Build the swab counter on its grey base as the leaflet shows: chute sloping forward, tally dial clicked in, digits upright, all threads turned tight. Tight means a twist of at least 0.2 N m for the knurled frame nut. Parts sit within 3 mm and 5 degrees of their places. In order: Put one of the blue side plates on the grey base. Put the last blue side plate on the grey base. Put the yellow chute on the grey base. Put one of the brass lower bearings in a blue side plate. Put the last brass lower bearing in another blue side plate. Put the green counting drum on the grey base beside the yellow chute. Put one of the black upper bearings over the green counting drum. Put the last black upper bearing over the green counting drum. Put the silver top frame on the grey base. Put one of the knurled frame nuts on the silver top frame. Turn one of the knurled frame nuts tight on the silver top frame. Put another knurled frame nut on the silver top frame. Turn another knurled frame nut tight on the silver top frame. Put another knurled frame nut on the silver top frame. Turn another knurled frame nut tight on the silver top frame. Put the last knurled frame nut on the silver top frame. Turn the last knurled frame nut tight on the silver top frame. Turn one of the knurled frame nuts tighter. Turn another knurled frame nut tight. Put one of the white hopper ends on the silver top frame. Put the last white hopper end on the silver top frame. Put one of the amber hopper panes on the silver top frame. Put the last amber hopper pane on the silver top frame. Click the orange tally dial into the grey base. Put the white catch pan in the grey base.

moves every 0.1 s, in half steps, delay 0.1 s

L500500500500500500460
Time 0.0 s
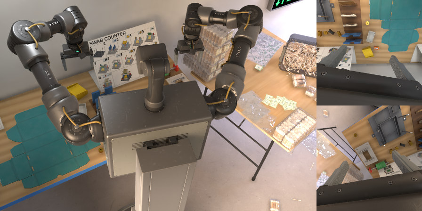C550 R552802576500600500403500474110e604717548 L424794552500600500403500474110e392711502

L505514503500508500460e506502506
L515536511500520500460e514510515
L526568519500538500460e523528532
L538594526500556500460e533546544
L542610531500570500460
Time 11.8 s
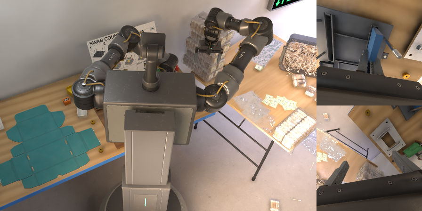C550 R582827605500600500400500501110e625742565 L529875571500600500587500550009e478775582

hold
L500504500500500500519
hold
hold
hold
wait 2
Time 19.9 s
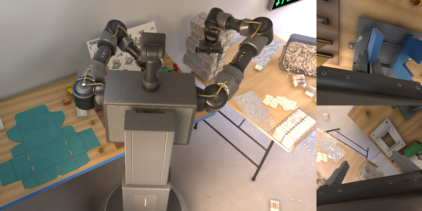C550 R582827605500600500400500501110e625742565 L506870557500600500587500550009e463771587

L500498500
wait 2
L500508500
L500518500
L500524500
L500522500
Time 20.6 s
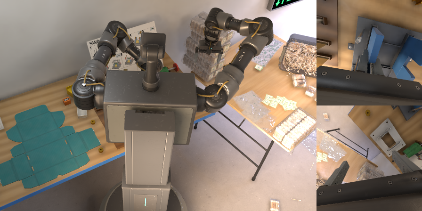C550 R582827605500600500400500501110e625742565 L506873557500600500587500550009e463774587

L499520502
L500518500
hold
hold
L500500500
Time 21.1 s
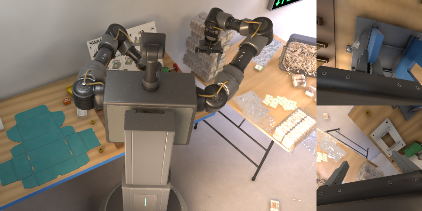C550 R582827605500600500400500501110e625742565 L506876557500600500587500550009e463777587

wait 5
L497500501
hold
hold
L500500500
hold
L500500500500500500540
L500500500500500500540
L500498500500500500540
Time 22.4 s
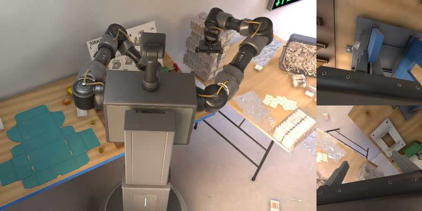C550 R582827605500600500400500501110e625742565 L506876558500600500587500550012e463777587

L500498500500500500540
L500498500500500500540
L500500500500500500540
L500500500500500500538
hold
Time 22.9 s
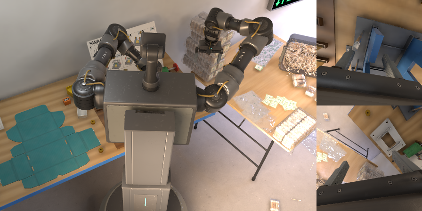C550 R582827605500600500400500501110e625742565 L506876558500600500587500550084e463777587

hold
hold
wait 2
L498488499
L498468499
L500450500
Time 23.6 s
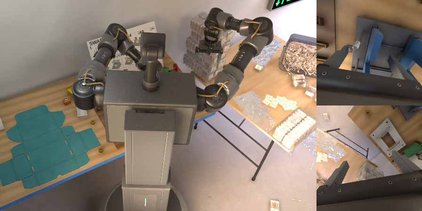C550 R582827605500600500400500501110e625742565 L506874558500600500587500550101e462775587

L500440500
L498436503
L493438508500498500500
L478446527500496500500
L453460554500494500500
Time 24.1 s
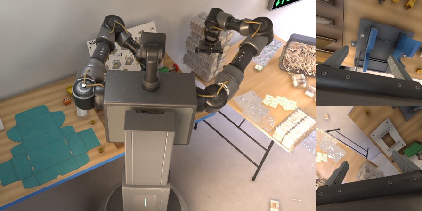C550 R582827605500600500400500501110e625742565 L505859560500600500586500551101e458762587

L429472577500490500500
L410478589500488500500
L398482587500488500500
L390484580500488500500e372480487
L383482572500486500500e372480478
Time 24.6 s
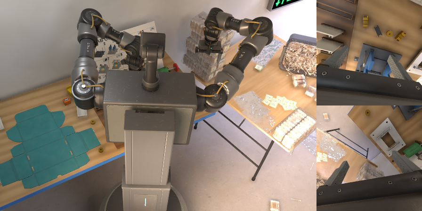C550 R582827605500600500400500501110e625742565 L482853580500600500581500558101e429757587

L380482565500486500500e377482469
L374482555500488500500
L372484547500488500500
L369482536500488500500
L367484528501486503500e395490442
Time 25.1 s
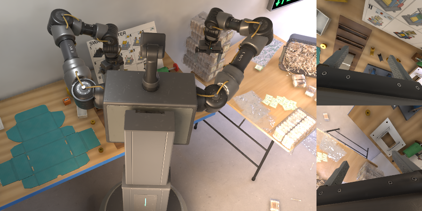C550 R582827605500600500400500501110e625742565 L451849593501600500574499567101e398754577

L365484520501486503500e400490436
L364488512502486501500e406494430
L371512505500486500500
L387552500500488500500
L406582495499492502500
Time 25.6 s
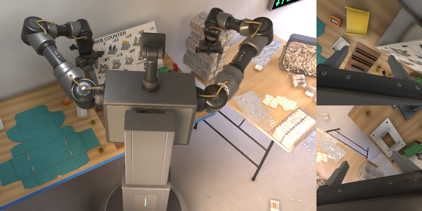C550 R582827605500600500400500501110e625742565 L419850596501600500566499575101e376756561

L423594493499494502500
L442582492e469560478
L459564495502498501500e476554482
L475540495
hold
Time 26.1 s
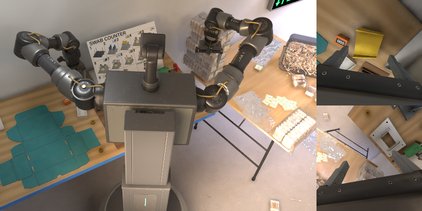C550 R582827605500600500400500501110e625742564 L406869594500600500564500577101e369769556

L498504499
hold
hold
L501522498
L501544498
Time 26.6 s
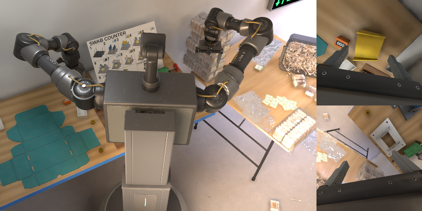C550 R582827605500600500400500501110e625742565 L405870594500600500564500577101e369770556

L501562498
L502564501
L501554498
L500538500
L500520500
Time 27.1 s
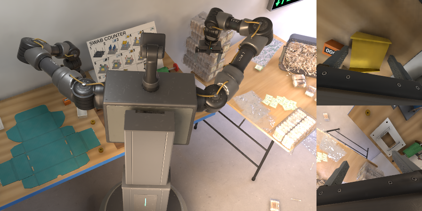C550 R582827605500600500400500501110e625742564 L406884594500600500564500577101e371779559

hold
hold
hold
L500498500500500500460
L500498500500500500460
L500500500500500500460
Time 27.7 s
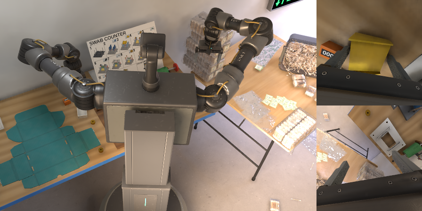C550 R582827605500600500400500501110e625742564 L406885594500600500564500577082e371779559

L500500500500500500460
L500500500500500500490
L500500500500500500490
L500486500500500500490
L501462498e494472494
L506428501500502500500e492452493
L516398504500504500500e495440493
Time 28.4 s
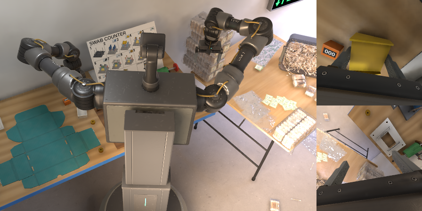C550 R582827605500600500400500501110e625742565 L406880594500600500564500577079e370774558

L530380508500510500500e502432497
L541372509499520502500e511426504
L546372512497526501500e522420510
L549376512497528501500e529424514
L547390511498526499500e534418510
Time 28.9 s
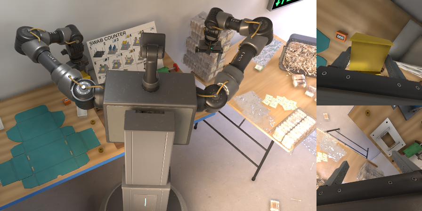C550 R582827605500600500400500501110e625742565 L414851596500600500574500567079e373757559

L545406510500524500500e536422509
L551434508500526500500e539444516
L562462508500532500500e545466526
L586488507500544500500
L609506507500554500500
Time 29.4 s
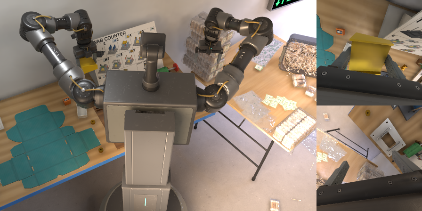C550 R582827605500600500400500501110e625742565 L427833598500600500588500547079e384744564

L629518500500560500500
L637522493500560500500
L633524484500558500500e606502556
L631524476499558497500e609504548
L628524465499558497500e612506541
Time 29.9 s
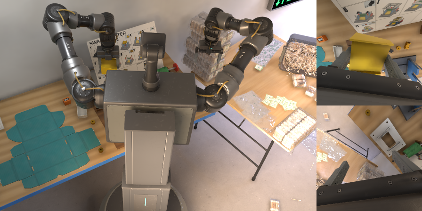C550 R582827605500600500400500501110e625742565 L459838597499600500600501498079e409744579

L628526458500556500500e615510536
L625524449500558500500e618510528
L622524443500558500500e617514521
L617524436501558498500e618512512
L612524428501560498500
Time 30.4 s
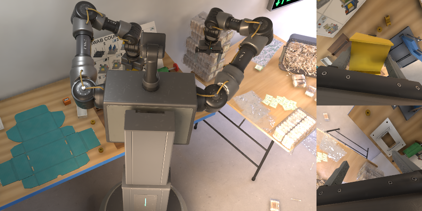C550 R582827605500600500400500501110e625742565 L490844585499600500587501450079e439747586

L606526420498562499500
L600528414498562499500e615530492
L588530419500552500500e605534489
L568534428500534500500e588536488
L547542446500516500500e565538491
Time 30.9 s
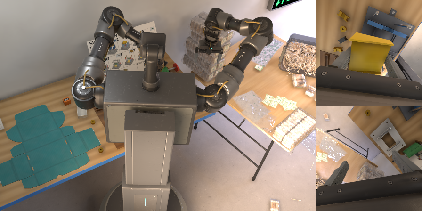C550 R582827605500600500400500501110e625742565 L515851566499600500553501415079e467754584

L527556465e547548494
L513574485e530558501
L505592496e519572504
L501590498501500498500e509576505
L498572499e499576506
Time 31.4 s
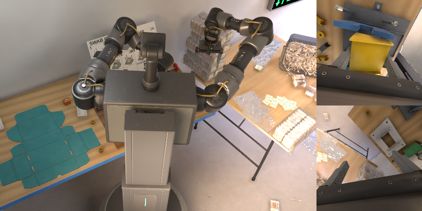C550 R582827605500600500400500501110e625742565 L520869560499600500550500413079e475769583

L498544499e491560504
L498520499
L500504500500500500500
hold
hold
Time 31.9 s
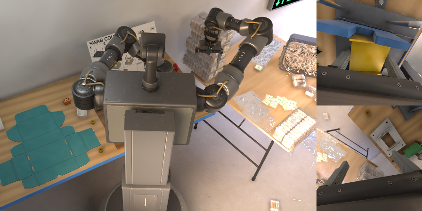C550 R582827605500600500400500501110e625742565 L520877560500600500550500413079e474777584

L500510500
L500522500
L500526500498500499500
L501522498e496528500
L500512500e496522500
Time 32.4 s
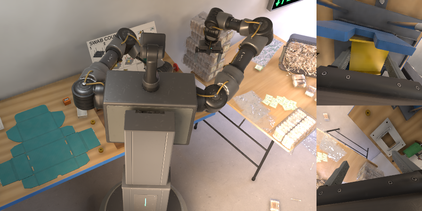C550 R582827605500600500400500501110e625742565 L520881560500600500549500413079e473781584

Le498514499
L500502500
hold
L500502500500500500500
L500502500500500500516
hold
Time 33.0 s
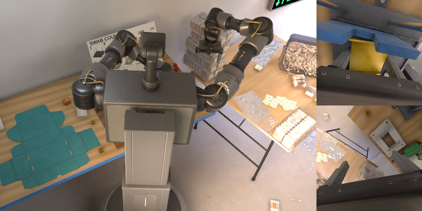C550 R582827605500600500400500501110e625742565 L520882560500600500549500413079e473783584

hold
hold
hold
hold
L498488499
L498468499
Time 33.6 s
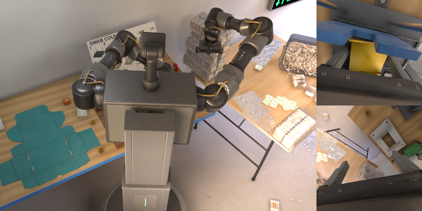C550 R582827605500600500400500501110e625742565 L520881560500600500549500413095e473783584

L499450502
L499442502
L492436507500490500500
L479430516500476500500
L465432529499456502500
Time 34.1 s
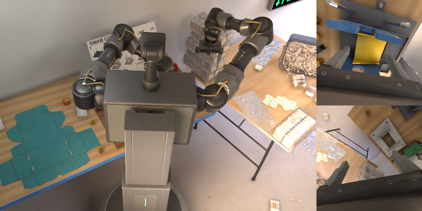C550 R582827605500600500400500501110e625742565 L519867561500600500555500417095e469772585

L449442540499434502500e437444515
L438466548500416500500e431450512
L430492550500406500500e424478512
L423518551499398502500e416512514
L417536549500394500500e407532514
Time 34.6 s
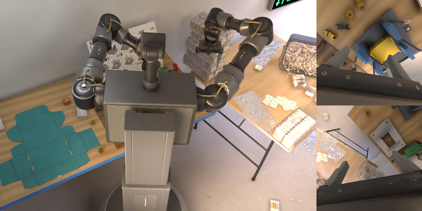C550 R582827605500600500400500501110e625742565 L504860572500600500596500473095e452765589

L411544548500394500500e403542509
L409546543500394500500
L409546535499400502500
L413544531502410501500
L426538525502432501500
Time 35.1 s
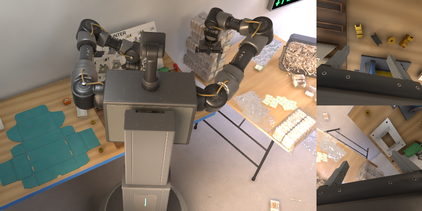C550 R582827605500600500400500501110e625742565 L481872582500600499582500557095e428775589

L444530517502460501500
L465520510500484500500
L485510503500496500500
hold
hold
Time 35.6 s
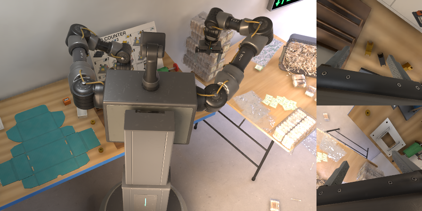C550 R582827605500600500400500501110e625742565 L473876585500600500570500571095e420779587

hold
L500502500500500500460
L500504500500500500460
L500506500500500500460
L500506500500500500460
L500506500500500500464
